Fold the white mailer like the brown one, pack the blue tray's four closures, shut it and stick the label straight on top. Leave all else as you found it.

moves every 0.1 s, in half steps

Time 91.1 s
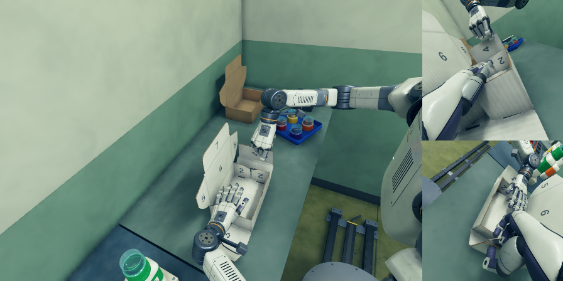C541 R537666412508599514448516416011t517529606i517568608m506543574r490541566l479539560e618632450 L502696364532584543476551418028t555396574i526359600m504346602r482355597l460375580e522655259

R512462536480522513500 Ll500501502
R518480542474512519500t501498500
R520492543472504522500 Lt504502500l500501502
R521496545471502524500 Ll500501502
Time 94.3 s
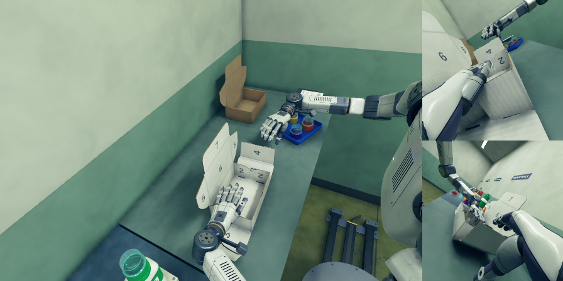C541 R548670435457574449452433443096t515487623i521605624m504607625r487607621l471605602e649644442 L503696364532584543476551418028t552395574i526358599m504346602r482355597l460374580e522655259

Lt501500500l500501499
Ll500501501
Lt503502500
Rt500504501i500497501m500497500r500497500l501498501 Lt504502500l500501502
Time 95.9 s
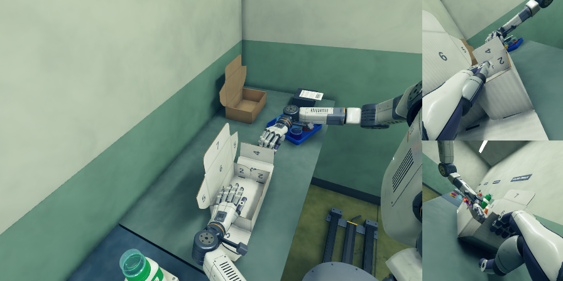C541 R543680426455571445455429446058t516510624i521583625m504584625r487584621l472586610e646650437 L503696364532584543476551418027t548394574i526358599m504346602r482355597l460377585e522655259

R478508464500492500500 Lt503501501l500501502
R475508465500488500500 Ll500501501
R474508467500486500500
R474510467501486498500
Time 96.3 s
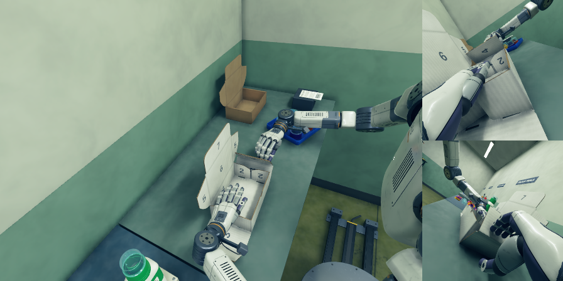C541 R539681419459570442460429442058t516510624i521585625m504584625r487584621l472586610e640653436 L503696364532584543475551418027t549394574i526358599m504346602r482355597l460378586e523655259

R474512469501486498500 Lt503502500
R478512472501486498500i500498500 Lt504502500
R478504474501488498500
R480494475505488496500i500498501m500497501
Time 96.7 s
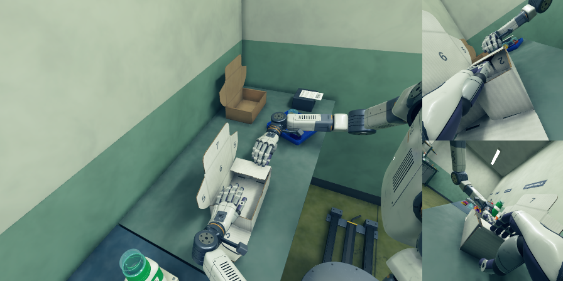C541 R535681413464570438466429439060t516510624i521585625m504585625r487584621l472586610e633654435 L503696364532584543476551418027t549394574i526358599m504346602r482355597l460378586e522655259

R480490475512490493500i500497501m500497501
R478488472518492490500 Ll501500500
R481492471522494488500m500497500e485478519 L509528494t503501500
R481496471527498487500 L509526494
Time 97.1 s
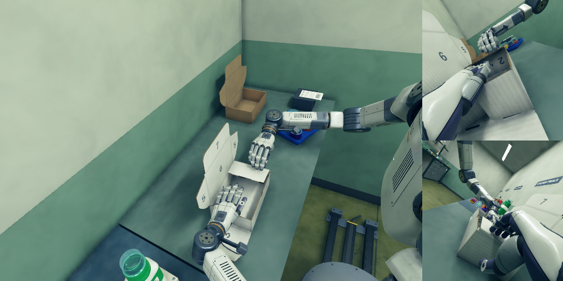C541 R532679407473578444466438429057t516510624i521582626m504583625r487584621l472586610e628652437 L503696364532584543476551418027t549394574i526358599m504346602r482355597l461378586e522655259

R482502472530500483500 L509522494l500499500
R484504473529500481500 L508518495t502501500
R485506476526500478500i500500499 L508518495l499500500
R486508477525498476500 Lt501500500l499500500
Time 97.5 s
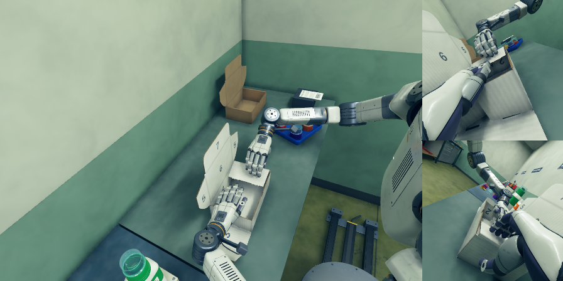C541 R529680402484591462459459418056t516510624i521582626m504582625r487584621l472586610e624647441 L503695364533584543476551418027t549394574i526358599m504346602r482355597l461377585e523655258

R486510481522498473500m499500500
R485512486519498474500i500501500
R488510492512500484500
R493506496504500493500 Lt502501501i501499498l500500499
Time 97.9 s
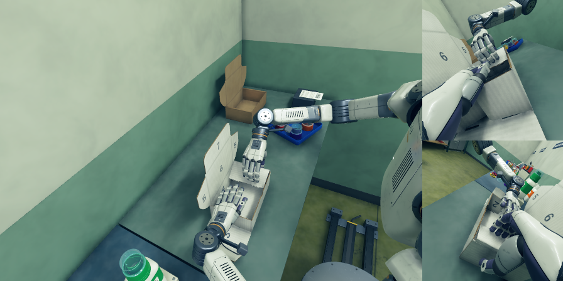C541 R527682400500597474455477414057t516510624i521583625m503583625r487584621l472586610e615644441 L503695364533584543476552418027t549394574i526358599m504346602r482355597l460376585e523655258

R498502499501500498500m501500500
Li501498497
Lt502501500i500497497
Rt499502500i500498500r500499500
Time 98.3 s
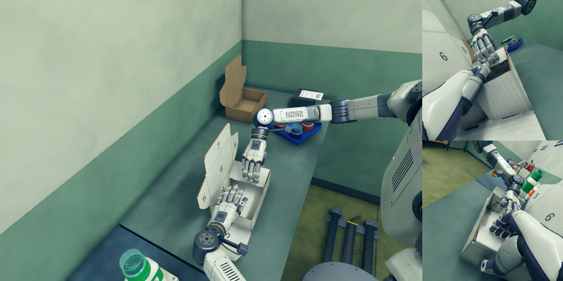C541 R527682399501597475455478414057t516510624i521583625m504583625r487584621l472586610e615644441 L503695364533584543476552418027t550394574i527358599m504346602r482355597l460378587e523655258

R499508502502498494500t499505500i500495500r500495500l500496500 Li500497497
R498514503504498486500t500505500i500495500 Li500498497l499498497
R498520503505498482500t500505500i500495500r500495500l500496500 Ll499498496
R497522505504498483500t500504500i500495500r501500500l500497500 Ll499498496
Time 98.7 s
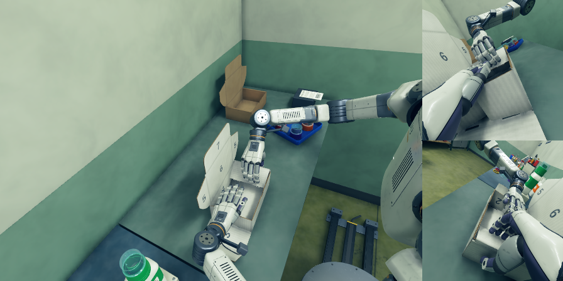C541 R528684400508597477454483413050t515515624i521578625m504583625r487580621l472582610e612643441 L503695364533584543476552418028t550394574i527357598m504346602r482355597l460378587e523655258

R498520506501498484500t500504500i500495500r500501500l500497500 Li500499498l499497495
R498516506497500486500t500504500i500501500l500497500 Lt501500500i500499498l499497494
R498512506494500487500t500503500i500501500l500497500 Li500499498l499496493
R499512509494500487500t500503500l500496500 Ll500497494
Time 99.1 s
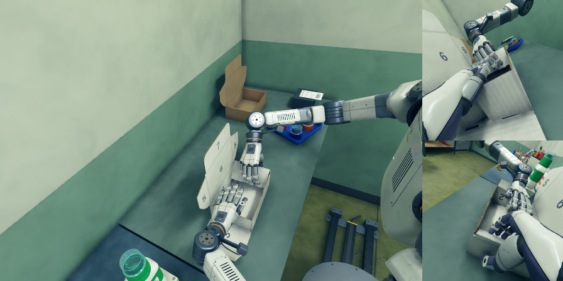C541 R528687401519595475453486413045t515520624i521577625m504583625r487581621l472578610e608643439 L503695364533584543476552418027t550394574i526359600m504346602r482355597l460376584e523655258

R499510509494500487500t500503500 Lt502501500l500497493
R499510509494500487500t500503500l500501500 Ll499497493
R499510509496500488500t500503500l500502500 Ll499497492
R500510507496500488500t500503500 Ll499499496
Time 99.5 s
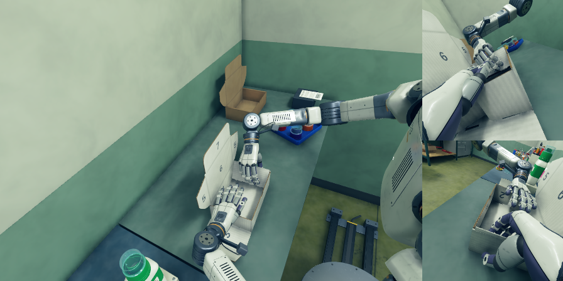C541 R528688403527592471452487413042t515523624i521577625m504583625r487581621l473579609e604643438 L503695364533584543476552418026t549394574i526359600m504346602r482355597l459373577e523655258

R501508506t500507499i500495500m500497500r500499500 Ll500500499
R500506504t502524493i499486498m500492499r500497500 Ll500501502
R501506506t504537483i499477494m500488497r500494500l500498500 Lt502501500l501501503
R502508508t504534482i499477493m500489497r500494499 Ll501502504
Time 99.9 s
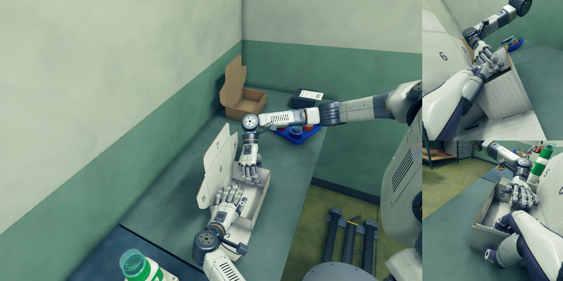C541 R529689403530591470452487413023t516536622i521572625m504576624r487579621l472579609e603643437 L503695364533584543476552418026t549394574i526359600m504346602r482355597l459373577e523655258

Rt504532483i499475492m500489498r500494499l500498500 Ll501502504
R500504504i500476492r500494499l500498500 Ll500502503
Rt503530484i500475492m500491498 Ll500501503
Rt503531484i500476492m500492498r500496500l500498500 Lt502501500l500501503
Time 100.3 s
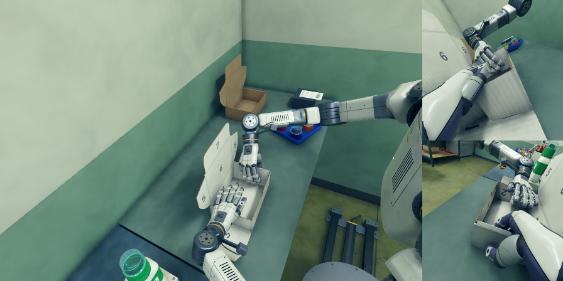C541 R529690404529591472453488412015t517539621i521568625m504571624r487573621l472576609e603643438 L503695364533584543476552418026t548394574i526359600m504346602r482355597l460375581e523655259

R499502502495504497500t503532483i499476492m500492498r501496500 Lt503501501l500501503
Rr501496500l501498500 Lt503500501l500501502
R501508503r500496499l501498500 Lt504501500l500502503
R501516506 Lt502501500
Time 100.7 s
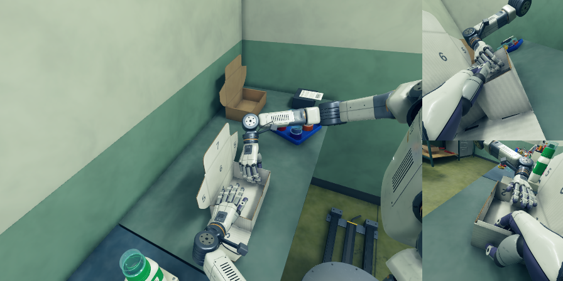C541 R529690404529591472453488412012t517541621i521566625m504569624r488570621l472574609e603643438 L503695364533584543476552418027t551394574i526359600m504346602r482355597l460376584e523655258

R501524506r500496499l500498500
R503532507
R503538507
R503544507t502529483m500495498r500497500l501498500 Ll500501501
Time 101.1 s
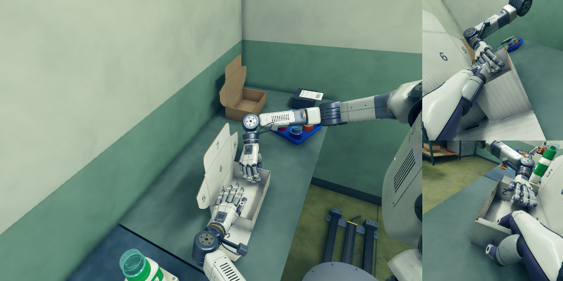C541 R529691405527592473455487412007t519543620i522564625m504566623r488567620l471573609e603643437 L503695363533584543476552418026t548394574i526359600m504346602r482355597l460377585e523655259

R505548508r500497500
R505550508t501528484r500497500l501498500
Ri498483493r500497500l501498500
R506548506t500526485r500497500l501498500
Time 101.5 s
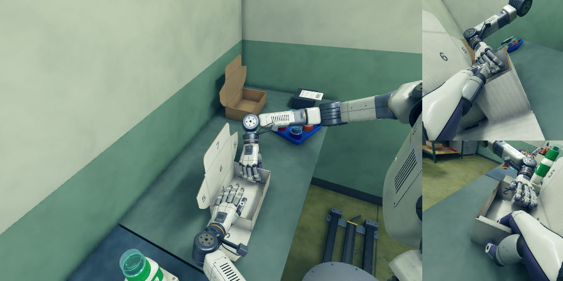C541 R529691405526593475457488411003t521544619i521562624m504563622r488563620l471571609e603643437 L503695363534584543476552418026t548394574i526359600m504346602r482355597l460378586e523655259

Rl501498500 Ll500500499
Rr500499500l501498500
Rr500501500l501497500 Lt503501500
R506548506t499520490i500487495m500501500r500501501
R506550506t497513495i500491497m500503501r500501501
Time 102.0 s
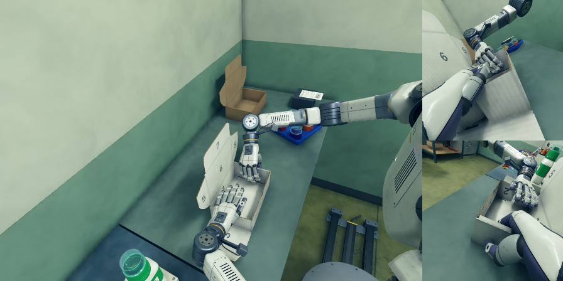C541 R529691405526593475457488410003t521544619i521562624m504563622r488563621l471569609e603643437 L503695363534584543477552418026t548394574i526359600m504346602r482355597l460378585e523655259

Rt497508498i500494498m500504502
Rt496505499i499495499m500504502r500502500
R507548507t496505499i499497499m500504501
Rt497504499i500499500
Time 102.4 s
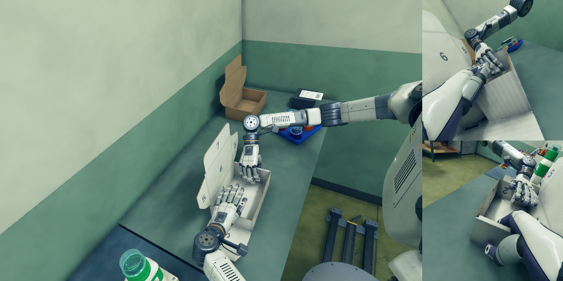C541 R528692405524594474456487411009t520541621i521561624m504568624r488565621l471568609e604644437 L503695363534584543477552418026t548394574i526359600m504346602r482355597l460378585e523655259

R509546508t497504499r500499500
Rt497506498i500498499m500499500
Rt497505499i500498500
Rr500499500
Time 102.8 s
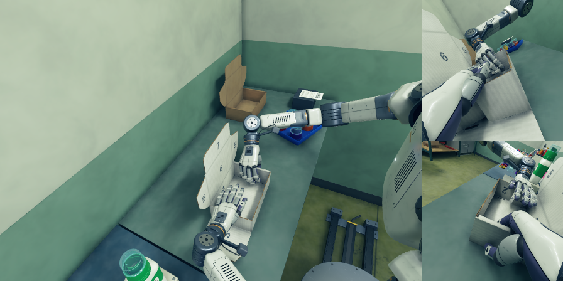C541 R528692405523594474456487411010t518539622i521560624m504568624r488564621l471568609e604644437 L503695363534584543477552418026t548394574i526359600m504346602r482355597l460378585e523655259

hold
Ll501499500
Rm500499500
R509540508t499503499i500499500 Ll501501502
R506534509t500499500i500501500m500501500l500501500 Ll500501501
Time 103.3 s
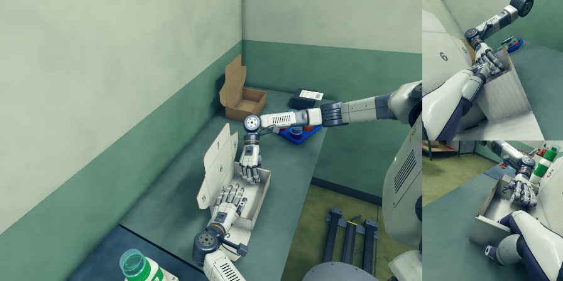C541 R528692405523594474455487412010t518539623i521560624m504568624r488563621l471568609e604644437 L503695363534584543477552418027t548394574i526359600m504346602r482355597l461377586e523655259

R503526507t500498500i500503500m500503500r500503500l500503500 Ll500501501
R500518504t500496500i500505500m500506500r500505500l500505500e484498495
R501508503t500496500i500505500m500503500r500505500 Ll499500500
R503498502m500498500l500503500
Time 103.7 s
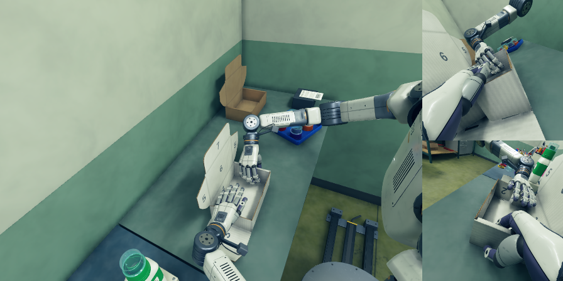C541 R529691404526593473454487412019t518534623i521566624m504572624r488568621l471573609e604643438 L503695364534584543476552418027t549394574i526359600m504346602r482355597l460377586e523655259

R503478502494504491500m500496500 L506508499
R504452500497504501500r500501500l501501500 L506490499
R502430497499504509500 L504462498t502500499
R503418495502502515500t499493501i500502501m500500501r500501500l501499500 L503428495t501500500l500500499
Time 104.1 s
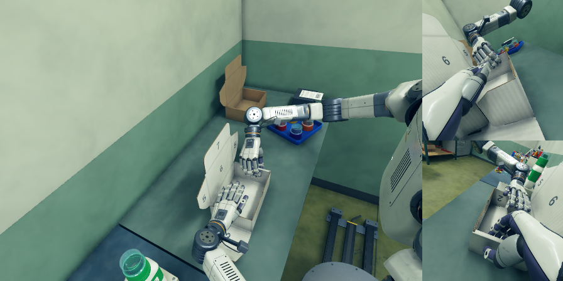C541 R529680404522593472452485413019t518533623i521566624m504569624r488570621l471574609e607641441 L504690363534584543477552418027t551395574i526359600m504346602r482355597l460378586e522654257

R503426495504502517500t498492501i500503501m500501501r500501500 L499416483t503500500e483468463
R502440494503502514500t498492501l501499500 L495418463t504501501e485462453
R500464496i500502500m500501500r500501500 L491428454e491464451
R498486499 L492442457t502501500e496472457
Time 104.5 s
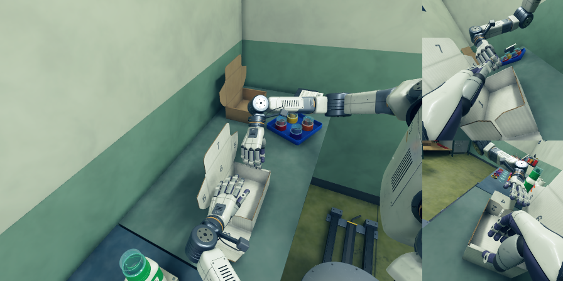C541 R529669403514596474453483413030t516525624i521570625m504570625r488571621l472573609e611638444 L503673356533584544477552418028t555396574i526359600m504346602r482355597l460378585e519647248

R500500500500500500500t499498500 L494460468t502501500e499480468
L497474479t501500500e500486478
L500486488
Lt499500500
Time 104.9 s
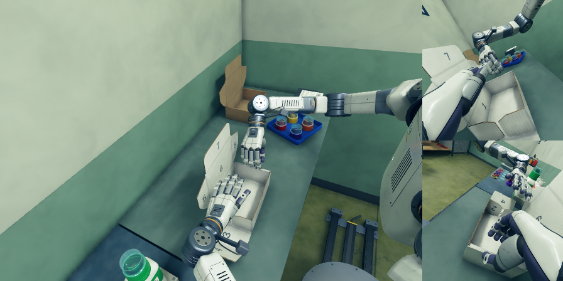C541 R529669404514596474453483413031t515523624i521570625m504570625r488571621l472573609e611638444 L502668352534583544477552418029t556396574i526359600m504346602r482355597l460378585e519643243

Lt501500500
Lt499500500
hold
Lt499500500
hold
R503500499 L501500498
hold
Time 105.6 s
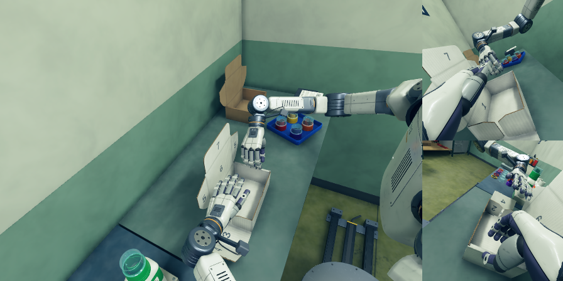C541 R529669403514596474453483413031t515523624i521570625m504570625r488571621l472573609e611638444 L502668352534583544477552418029t555396574i526359600m504346602r482355597l460378585e519643243

hold
Li500499498
Lt504502501i499501501m500502502
Lt520520513i496510510m499522517r501509509l500502503
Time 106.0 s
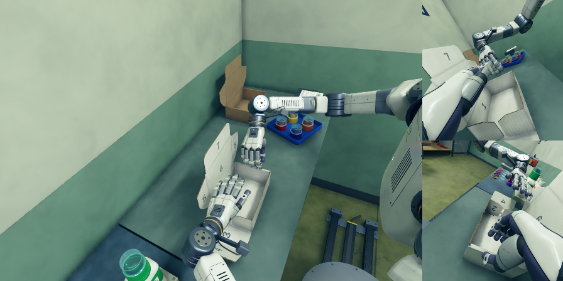C541 R529669403514596474453483413031t515523624i521570625m504570625r488571621l472573609e611638444 L502668352534583544477552418028t558398575i525361602m504348603r482356597l460378585e519643242

Lt521549531i492519515m499576520r503552524l502520515
Lt497577545i491527518m501601485r506593502l512563514
Lt453589538i493519511m503579454r507588462l518578482
Lt441570519i497514506m502533454r505549446l514558462
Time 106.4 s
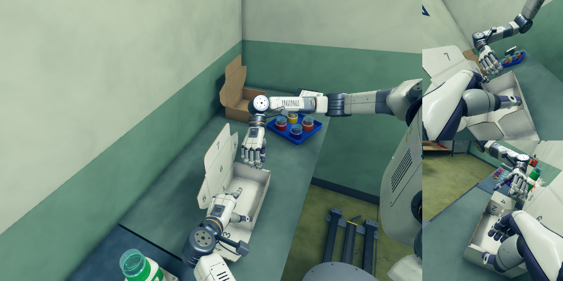C541 R529669403514596474453483413031t515523624i521570625m504570625r488571621l472573609e611638444 L502668352534583544477552418049t547485625i516389622m506454586r489456587l471455587e519643242

Lt460535504m501506479l510520465
Lt485517497m500501494r500501489l504502486
Lt494507498l501500495
Lt495505498l500499497
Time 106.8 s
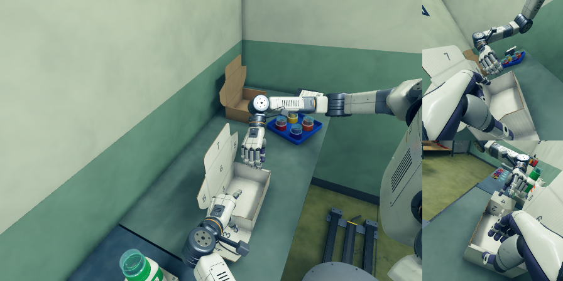C541 R529669403514596474453483413031t515523624i521570625m504570625r488571621l472573609e611638444 L502668352534583544477552418071t518511624i515395624m506456574r490460567l478462562e519643242

Ll500499497
Ll501500498
Ll501500499
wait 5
R491504487500500504500t500504500i500496500m500496500r500495500l500495500 L499502494502498501500t500484502i500516501
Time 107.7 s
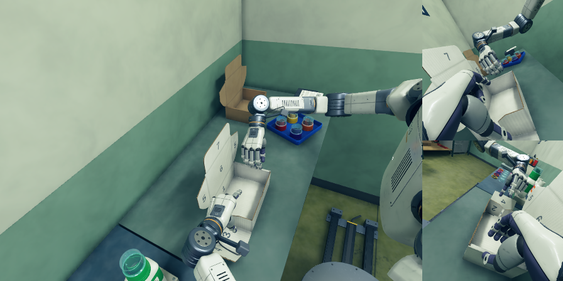C541 R529669403514596474453483413031t515523624i521570625m504570625r488571621l472573609e611638444 L502668352534583544477552418072t516512623i515395624m506456574r490460566l479461560e519643242

R481508474499500509500 L497502486501498503500t500482499i500518497
R468512453501500513500i500496500m500496500l500495500 L493504477500498504500t500484496i500515494
R458518440503500518500t500503500i500496500m500496500r500495500l500495500e478516479 L491504470500496507500t500489489i501513483
R453534432502500520500i500496500m500496500l500495500e478524472 L491506466500496507500t500489485i501511487
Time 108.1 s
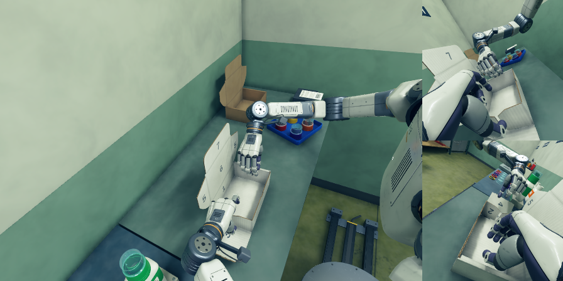C541 R523672395505597475455480413022t515527624i521565625m504565625r488565621l472567609e608641441 L501669347530584545477552418040t516492619i516417617m506456574r490460566l479461560e521642238

R457552437502502520500t500503500i500496500m500496500r500495500l500494500e481532467 L492506464500496507500t501488487i501510491
R472574458501502513500t500503500i500496500m500496500r500495500l500494500 L491506466500494507500t501487493i501510498
R487588482500500507500t500503500i500496500m500496500r500495500l500494500 L491506466500494507500i501506499
R499582497t500503500i500496500m500496500r500495500l500494500 L491506466500496507500t500497499i501505500
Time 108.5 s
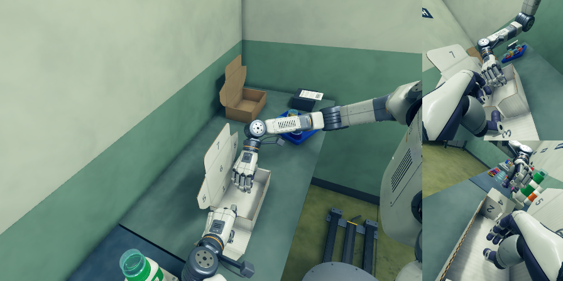C541 R516686386496597475456476413014t515531624i521560625m504560625r488559622l472559609e605648434 L499670340524586546477551417019t517477607i517430608m506456574r490460566l479461560e524640232

R502564501t500503500i500495500m500496500r500495500l500494500 L491506466498496506500i500502500
R499540502t500504500i500495500m500496500r500495500 L491506466498496506500t500501500
R500526500i500495500m500496500r500495500 L491508466500496507500t500497500
R502526497t498496501i500495500m500495500l501499500 L488512466500496507500t500499499i500503499r500500499
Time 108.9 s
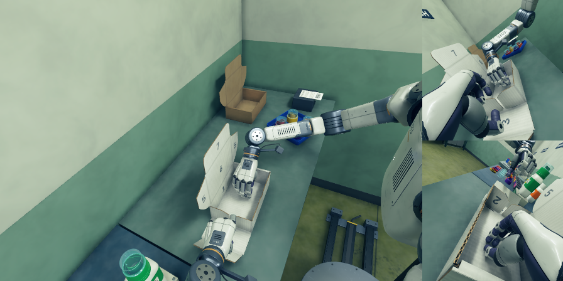C541 R516694386495597475457476413001t517538623i521554625m504555625r488553622l472553609e605650432 L497671333518587546477549416017t517476607i517432608m506456574r490460566l479461560e527637226

Rt498495501i500497500m500498500 L485516467500496504500t500495498i501507497m500500498r500500497l500500498
Rt499505499i499494498m500498499 L486518470500496504500t500499500i500502500m501500500r500500499l500500499
Rt500520493i499487494m500495497 L487520473500498504500t501495499i501504499m500500498r500499498l500500498e508490484
Rt503533483i498480489m501491495 L489524476t500501501i499496501m500500502r500500502l500500501e506494490
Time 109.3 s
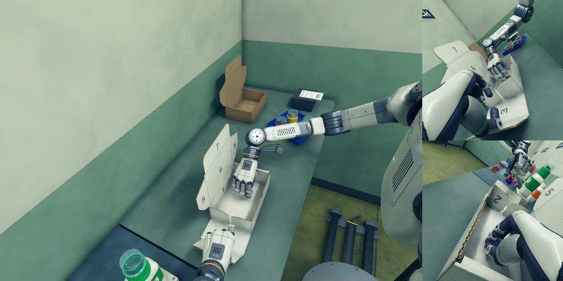C541 R516694386495597475457476413000t517543621i521552625m504552624r488551622l473553610e605650432 L495674326513587547477548416011t517473606i518436607m506457573r490460565l478461558e529635222

Rt504533480i498477487m501490495 L490528479t500501501
Rm501491496 L491526485500498500500i499496501m500500502
Ri497477488 L492522490
Rt506529482i497476488 L494518494
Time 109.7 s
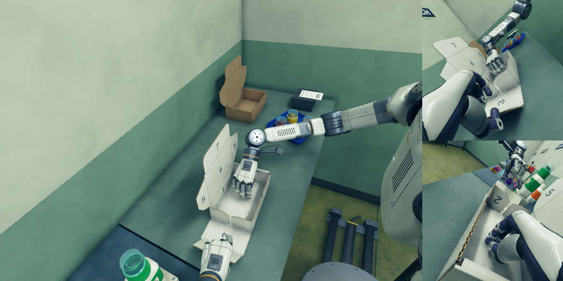C541 R516695386494597475457475413000t515548620i521552625m505549622r488551622l473553610e606651431 L493680322512587547478548415014t517473606i517432607m506457574r490460566l478461560e531635221

hold
Ri497475487m500491496
R499502502500500500500t506529481
Rt505529480
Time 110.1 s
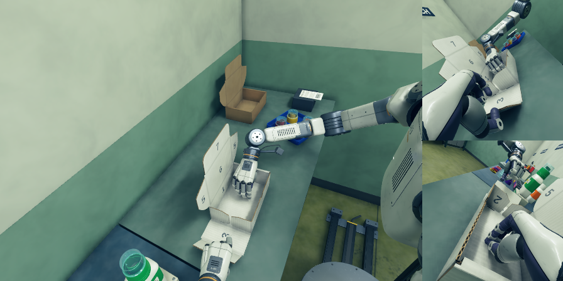C541 R516694386494597475457475413000t516548620i522552626m506548623r488551622l473553610e606651432 L493681322512588547478548415014t517473606i517432607m506457574r490460566l478461560e531636221

Ri497475487m499492496
R500502500t504528480i498476488 L500500500
Rm499492497
Rt505525481i499477488m501493497
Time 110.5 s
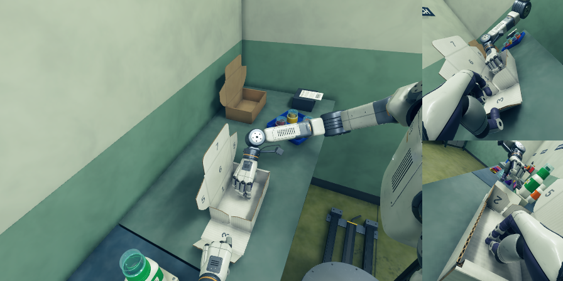C541 R516694386494597475457475413000t514549619i520552626m503547622r488551622l473553610e606651431 L493681322512588547478548415014t517473606i517432607m506457574r490460566l478461560e531636221

R502508501501500498500t504518487i500481492m501496499 L498502499
R503516502500502496500t502511492i501486495m501498500
R505518503t501504496i504491498m500501502 L500502500
Rt500496500i504496499m500503503
